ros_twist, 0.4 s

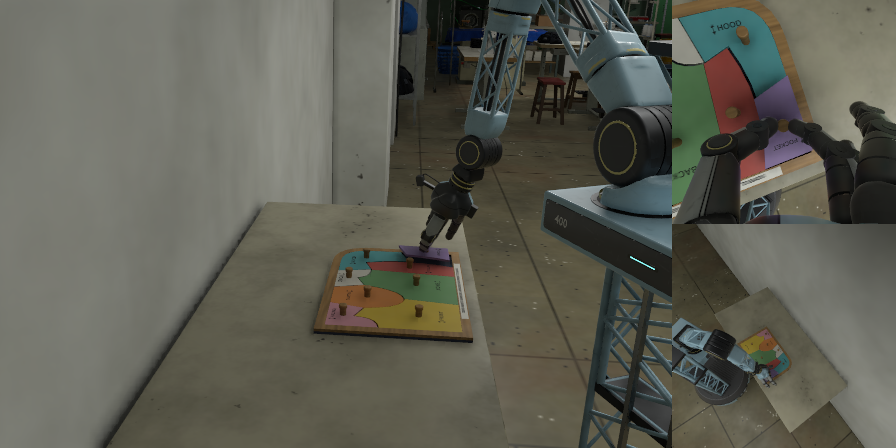R 191 -541 60, 24 -35 -91, -72 -69 8, 11, tips 0 -20 175, 30 94 176, 0 15 177, -30 94 176. Camera 941 917 681, -31 -89 -34, -95 32 1

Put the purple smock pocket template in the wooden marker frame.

twist: {linear: {x: -0.011, y: 0.005, z: -0.009}, angular: {x: 0.05, y: -0.04, z: -0.01}}
gripper: {position: 0.000}
thumb: {thumb_x: 0.000, thumb_y: 0.000, thumb_z: 0.000}
index: {index_x: 0.000, index_y: 0.000, index_z: 0.000}
middle: {middle_x: 0.000, middle_y: 0.000, middle_z: 0.000}
ring: {ring_x: 0.000, ring_y: 0.000, ring_z: 0.000}
